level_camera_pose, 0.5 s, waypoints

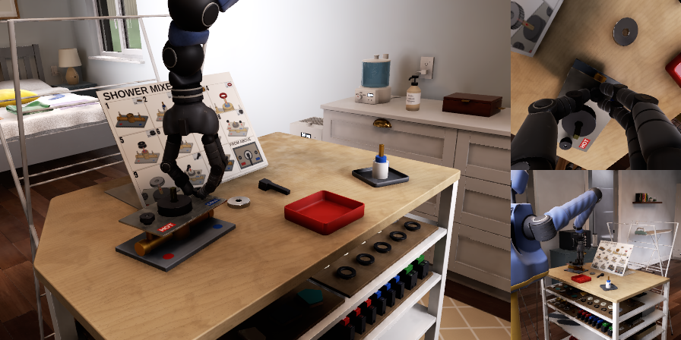R -131 329 843, 2 100 0, 99 -2 -16, 12, tips 0 -20 176, 15 16 178, -15 14 177. Camera 420, -1 33 94, 100 4 0
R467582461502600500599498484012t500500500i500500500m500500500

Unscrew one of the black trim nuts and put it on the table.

R467582460501600502560498580000t500511496i500490496m500492497
